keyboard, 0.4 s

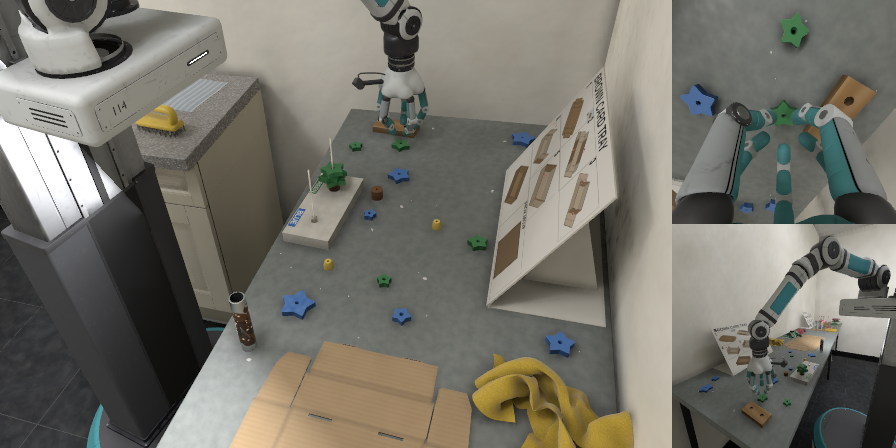R 106 707 1213, 0 100 0, 78 0 63, 38, tips 0 -27 147, 26 -8 147, 16 22 147, -16 21 147, -25 -8 147. Base. Camera 1568, -5 64 77, 100 7 0

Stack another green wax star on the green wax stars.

> f31 q1 x1
